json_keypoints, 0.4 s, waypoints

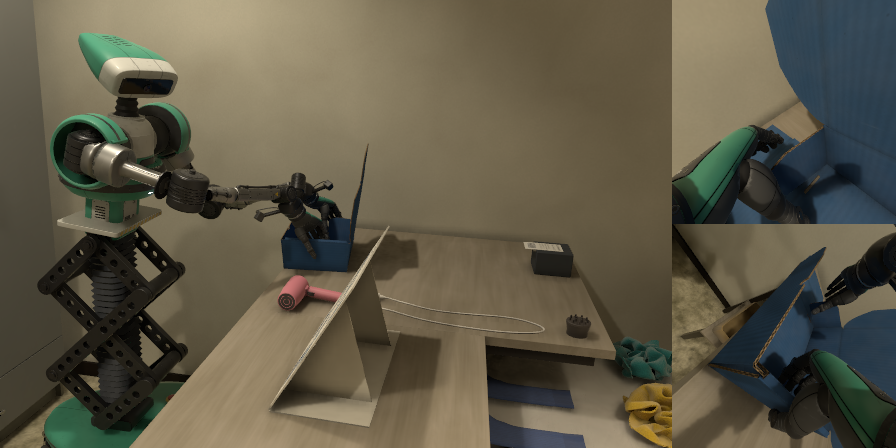R 582 113 851, 49 -17 -85, 3 98 -18, 34, tips 15 21 124, 21 72 125, 4 69 126, -12 68 122, -27 71 109. L 581 398 855, 33 4 -94, -26 -96 -13, 96, tips 15 12 123, 21 -106 124, 4 -106 125, -13 -107 122, -28 -103 103. Base. Camera 985 -1706 1462, -18 95 -27, 98 19 3
{"right": {"points": [523.1, 133.5, 954.0, 581.0, 86.1, 856.3, 582.9, 139.3, 846.6], "thumb": [15.0, 21.1, 124.4], "index": [21.4, 71.7, 125.3], "middle": [3.9, 68.6, 125.9], "ring": [-12.5, 67.9, 121.7], "little": [-27.3, 71.1, 109.4]}, "left": {"points": [541.8, 393.2, 968.2, 566.0, 342.2, 847.5, 596.3, 453.2, 862.4], "thumb": [14.9, 12.3, 122.9], "index": [21.1, -105.8, 124.2], "middle": [4.0, -106.4, 125.0], "ring": [-12.6, -106.8, 121.5], "little": [-27.8, -103.1, 102.9]}, "base": [0.0, 0.0, 0.000]}

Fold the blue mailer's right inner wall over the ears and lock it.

{"right": {"points": [535.1, 124.3, 952.5, 594.0, 89.5, 852.6, 594.3, 121.7, 846.9], "thumb": [15.0, 30.0, 123.4], "index": [20.4, 67.6, 125.3], "middle": [3.8, 65.9, 124.8], "ring": [-12.5, 64.0, 121.7], "little": [-27.3, 66.6, 109.4]}, "left": {"points": [542.1, 393.0, 968.0, 566.3, 342.0, 847.2, 596.6, 453.0, 862.2], "thumb": [14.9, 12.4, 122.8], "index": [21.2, -105.3, 123.8], "middle": [4.1, -105.7, 125.2], "ring": [-12.6, -106.4, 121.8], "little": [-28.0, -104.4, 102.6]}}
